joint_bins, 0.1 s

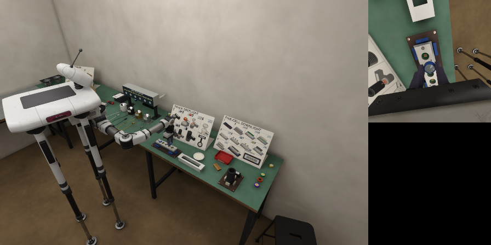R joints 87 89 -87 93 -91 93 -97, 655 -351 104, -1 0 -100, -97 -24 1, 27. Torso joints 666. Base. Camera -98 -1475 1247, 51 64 -57, 78 -63 0

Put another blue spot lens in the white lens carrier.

127 128 128 125 128 128 126 0 128 128 128 128
